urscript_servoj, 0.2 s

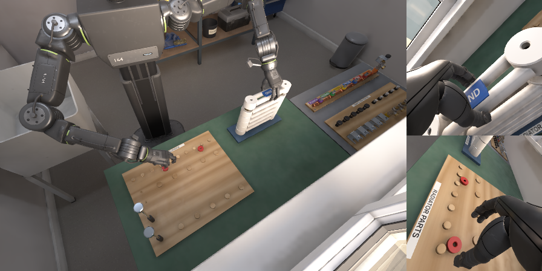R joints 61 31 -90 89 84 -40 -31, 475 -8 852, 0 2 -100, 15 99 2, 65, tips 12 0 105, 20 78 105, 5 78 105, -8 33 56, -17 33 50. L joints 52 108 -72 116 68 -36 35, 392 511 1015, -1 4 -100, -98 -19 0, 46, tips 13 -11 105, 20 -69 105, 5 -69 105, -8 -33 50, -18 -33 46. Torso joints 790. Base. Camera 875 8 1642, -50 21 -84, 35 94 2
servoj([1.0660, 0.5375, -1.5715, 1.5484, 1.4665, -0.7035, -0.5338]) # right
rq_move(49) # right
set_thumb([0.012, 0.000, 0.105]) # right
set_index([0.020, 0.078, 0.105]) # right
set_middle([0.005, 0.078, 0.105]) # right
set_ring([-0.008, 0.033, 0.056]) # right
set_little([-0.017, 0.033, 0.050]) # right
servoj([0.9047, 1.8893, -1.2595, 2.0267, 1.1809, -0.6229, 0.6099]) # left
rq_move(110) # left
set_thumb([0.013, -0.011, 0.105]) # left
set_index([0.020, -0.069, 0.105]) # left
set_middle([0.005, -0.069, 0.105]) # left
set_ring([-0.008, -0.033, 0.050]) # left
set_little([-0.018, -0.033, 0.046]) # left
set_torso([0.790])
set_base([0.000, 0.000, 0.0000])

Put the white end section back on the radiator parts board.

servoj([1.0654, 0.5375, -1.5714, 1.5474, 1.4672, -0.7030, -0.5353]) # right
rq_move(47) # right
set_thumb([0.013, 0.000, 0.105]) # right
set_ring([-0.008, 0.034, 0.055]) # right
servoj([0.9201, 1.8730, -1.1757, 1.9988, 1.2708, -0.7058, 0.5373]) # left
rq_move(157) # left
set_thumb([0.015, -0.035, 0.100]) # left
set_index([0.019, -0.056, 0.104]) # left
set_middle([0.005, -0.057, 0.102]) # left
set_ring([-0.008, -0.034, 0.048]) # left
set_little([-0.018, -0.034, 0.044]) # left
set_base([0.000, 0.000, -0.0003])
